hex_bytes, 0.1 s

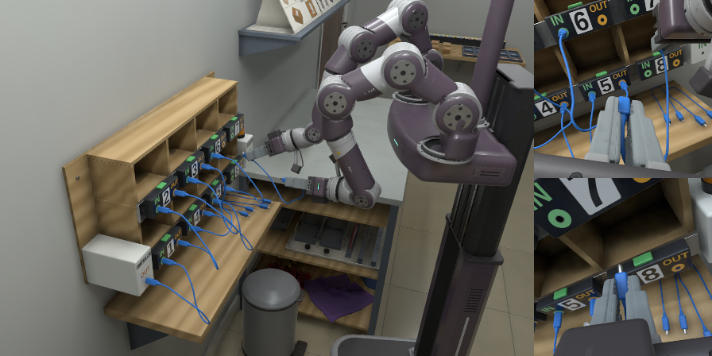R -28 673 1362, -86 47 18, 35 30 89, 12. L 90 669 1191, -84 16 51, 53 43 73, 12. Base. Camera 902, 2 48 88, 100 -3 0

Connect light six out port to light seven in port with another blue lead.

8C279878A871768868FFF8FC7F88548757D3844FFF800800800
